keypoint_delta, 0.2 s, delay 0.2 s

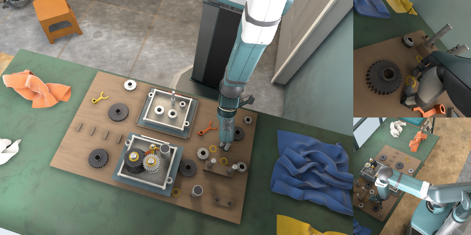R 204 844 278, 0 100 0, -9 0 -100, 16, tips 17 25 107, 17 67 107, 6 44 75. Base. Camera 858, 3 92 40, 100 -3 0

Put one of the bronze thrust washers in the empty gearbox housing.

R500503500499500497500500506t500502499i501495500m500500499 B500500500
